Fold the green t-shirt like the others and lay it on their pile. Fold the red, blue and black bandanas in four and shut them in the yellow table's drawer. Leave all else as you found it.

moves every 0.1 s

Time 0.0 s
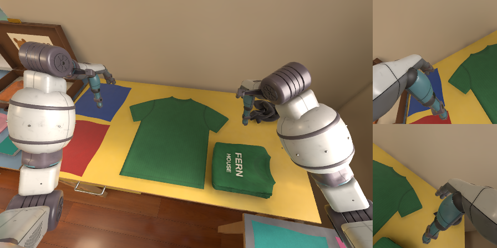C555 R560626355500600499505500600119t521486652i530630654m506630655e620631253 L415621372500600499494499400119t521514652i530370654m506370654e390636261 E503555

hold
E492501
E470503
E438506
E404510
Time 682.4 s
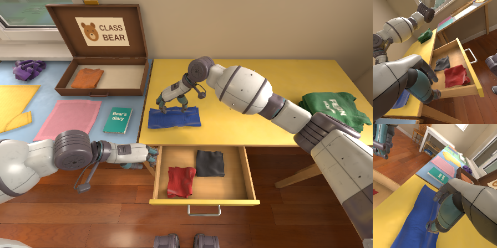C558 R486655362499600500400499499070t522513653i530603655m506604654e604607302 L460653295512599505407513466026t521465653i530419655m506418655e335573232 E500558

L466497508501491496500
L473499507501493497500
L481499505501495498500
L491500502
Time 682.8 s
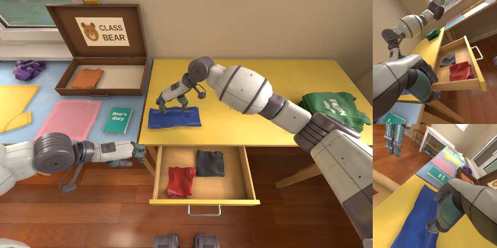C558 R486655362499600500400499499070t522513653i530603655m506604654e604607302 L450652298516598507411517458026t521465653i530419655m506418655e331559226 E500558

hold
hold
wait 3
L501501499
hold
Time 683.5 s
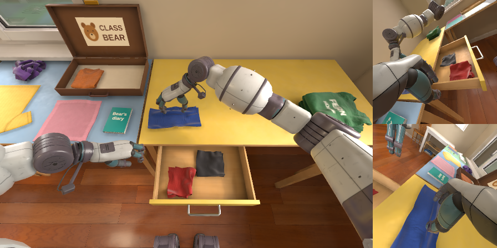C558 R486655362499600500400499499070t522513653i530603655m506604654e604607302 L450653298516598508411517458026t521465653i530419655m506418655e331558226 E500558

L501500499
hold
hold
hold
R500507499
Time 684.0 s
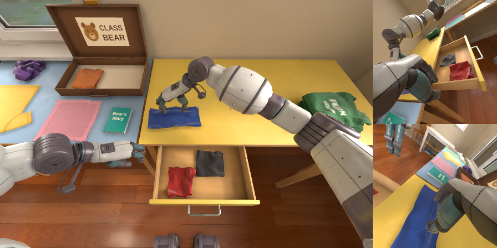C558 R486655362499600500400499499070t522513653i530603655m506604654e604607302 L450653298516598508411517458026t521465653i530419655m506418655e331558226 E500558

R500514499500499500500
R499519498500498500500
R499518499500498500500
R499518499500498500500
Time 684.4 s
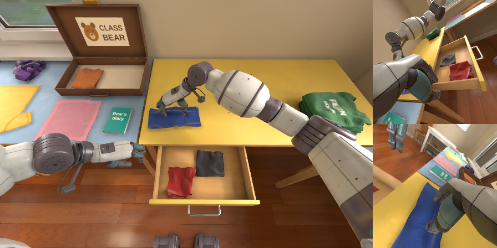C558 R486661362499600500400499496070t522513653i530603655m506604654e603610301 L450653298516598508411517458026t521465653i530419655m506418655e331558226 E500558

R500517499
R499513499500499500500
R499509499500499500500
hold
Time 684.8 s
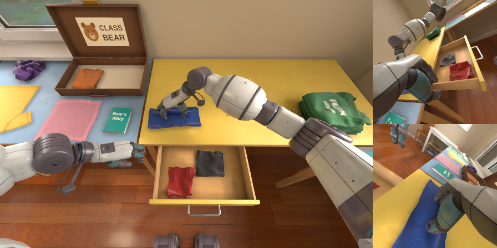C558 R486666362499600500400499495071t522512653i530603655m506604654e601611300 L450652298516598508411517458026t521465653i530419655m506418655e331558226 E500558

R500504499t499501500
hold
hold
Rt499502500
Rt500504500i500496500m500497500
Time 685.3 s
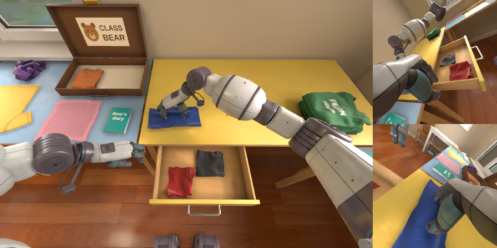C558 R486666362500600500400500495071t521512653i530603654m506604654e601611300 L450653298516598508411517458026t521465653i530419655m506418655e331558226 E500558

Rt500507500i500493500m500494500
Rt500511500i500490500m500491500
Rt500512500i500489500m500489500
Rt500512500i500490500m500489500
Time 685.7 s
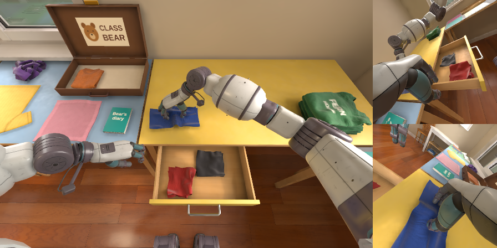C558 R486666362500600500400500495052t521519653i530591655m506592654e601611300 L450653298516598508411517458026t521465653i530419655m506418655e331558226 E500558

Rt500511500i500495500m500496500
Rt500509500i500497500m500496500
Rt501505499i500495499m500498500
Rt502518496i500486497m500492498
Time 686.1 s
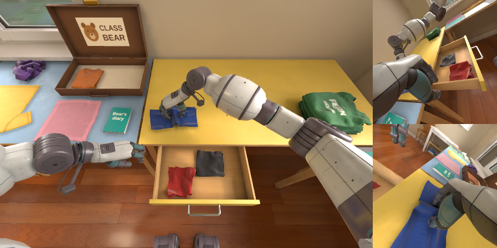C558 R486666362500600500400500495038t521526653i530584654m506587654e601611300 L450653298516598508411517458026t521465653i530419655m506418655e331558226 E500558

Rt503530492i500479494m500489497
Rt503528492i500482495m500489497
Rt501513497i500491498m500493499
Rt500499501i500498501m500497501
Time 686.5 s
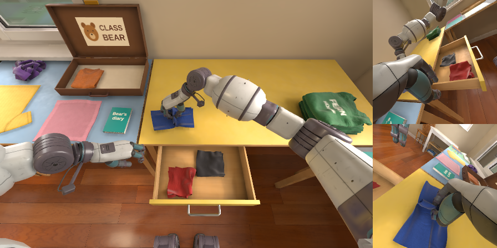C558 R486667361499600500400499495002t523549648i530569651m506575651e601612300 L450652298516598508411517458026t521465653i530419655m506418655e331558226 E500558

Rt499495503i500500502m500499502
Rt499494503i500501502
Rt499494503
Rm500499501
Rt500495501i500502501
Rt500495501i500502501m500499501
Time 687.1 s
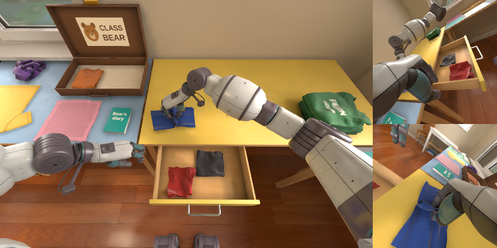C558 R486667361499600500400499495007t522544651i530569653m506574653e601612300 L450653298516598508411517458026t521465653i530419655m506418655e331558226 E500558

hold
Rt500496501i500502501
hold
Rt499496501
Rt500499500i500500501m500499500
R501503500500499500500t501509498i500494498m500496499
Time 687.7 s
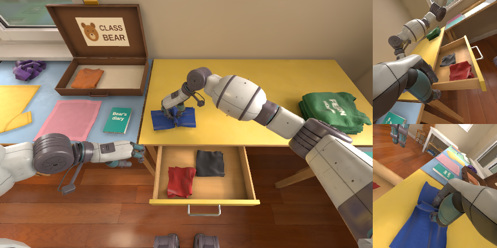C558 R486667361499600500400499495010t522541652i530569654m506573654e601612300 L450653298516598508411517458026t521465653i530419655m506418655e331558226 E500558

Rt502521493i499487495m500492497
R501503500500499499500t503528489i499482492m500490496
R500502500500499498500
Rt503525490i500483493
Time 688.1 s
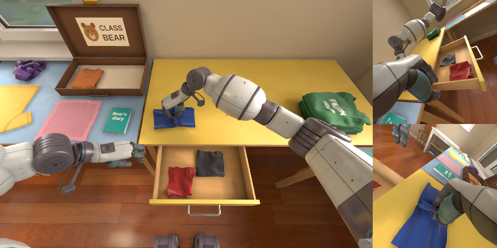C558 R486667361500600500400500493000t522547651i529566652m506566651e601611300 L450652298516598508411517458026t521465653i530419655m506418655e331558226 E500558

Rm501495498
Rt503526490i499482493m501494498
Ri498481492
Rt503527489i499480492m500494498
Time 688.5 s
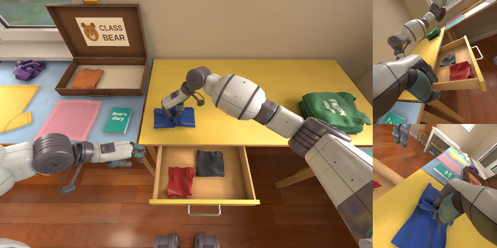C558 R486667361500600500400500493000t522547651i528566653m507564652e601611301 L450653298516598508411517458026t521465653i530419655m506418655e331558226 E500558

Ri501479491m500493497
Rt503528488
Rt503529488i499479491m500494497
hold
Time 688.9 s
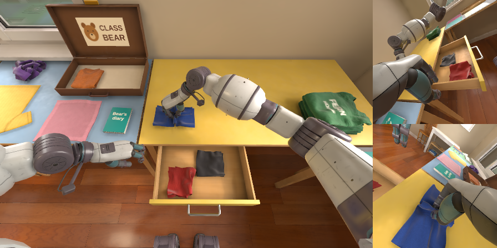C558 R486667361500600500400500493000t520546652i526565654m506563651e601611300 L450653298516598508411517458026t521465653i530419655m506418655e331558226 E500558

Rm501494498
Rt505530488i502478491m501494498
Ri502478490m501493497
Rt504531487i500478490
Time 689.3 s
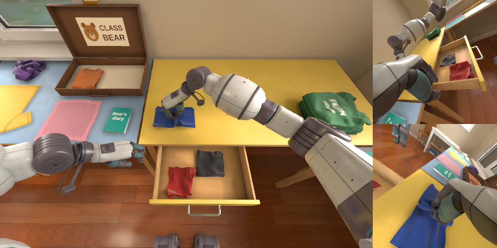C558 R486666362500600500400500493000t523547652i532565654m507561652e601611300 L450653298516598508411517458026t521465653i530419655m506418655e331558226 E500558

R501503500t503531487i497478490m500493497
R501495500
R500485501i499477490
R500476501t504532487
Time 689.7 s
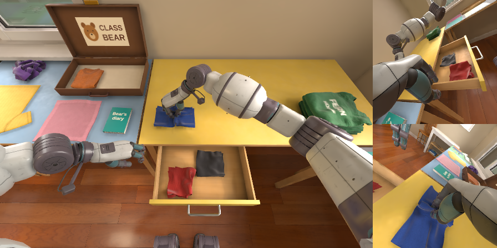C558 R486663361500600500400500493000t521546652i528565655m506561652e601610301 L450652298516598507411517458026t521465653i530419655m506418655e331558226 E500558

R500473500t504532486i500476489m501493497
R500473499500501500500
R500474499t504533486i500475489e505488506
R500475500500502500500t504533486m500492496
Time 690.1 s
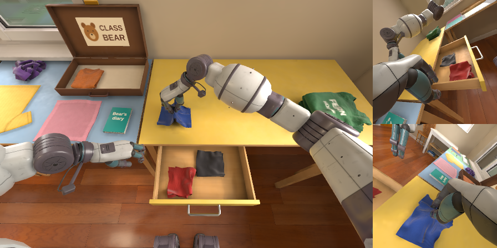C558 R486652361500600500400500494000t522546653i530564655m507561653e603607303 L450653298516598508411517458026t521465653i530419655m506418655e331558226 E500558

R501475500
R501475499499502500500
R501474499t504534485i498475488
R501474499500502500500
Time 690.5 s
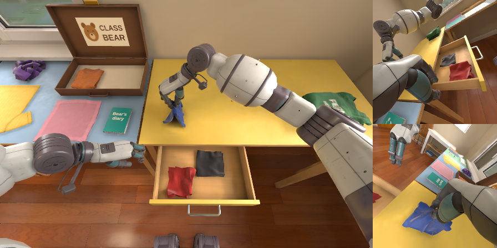C558 R486642361500600500400500496000t522546653i531564655m506560652e604603305 L450653298516598508411517458026t521465653i530419655m506418655e331559226 E500558

R501474499500502500500
R501475499500502500500
R501475499
R501480499500501500500
